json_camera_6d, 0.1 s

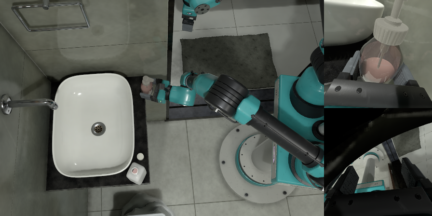R 107 -349 1176, 1 33 94, 22 -92 32, 94. L -74 -91 1391, -95 -21 22, 28 -91 31, 66. Camera 2077, -1 -33 -94
{"right": {"position": [0.107, -0.349, 1.176], "rotation": [-0.976, -0.202, 0.077, 0.216, -0.923, 0.319], "gripper": 0.094}, "left": {"position": [-0.074, -0.091, 1.391], "rotation": [-0.135, -0.358, -0.924, 0.278, -0.909, 0.312], "gripper": 0.066}}

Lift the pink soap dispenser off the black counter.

{"right": {"position": [0.111, -0.303, 1.180], "rotation": [-0.940, -0.320, 0.117, 0.340, -0.889, 0.307], "gripper": 0.094}, "left": {"position": [-0.061, -0.084, 1.388], "rotation": [-0.128, -0.379, -0.917, 0.422, -0.857, 0.295], "gripper": 0.061}}
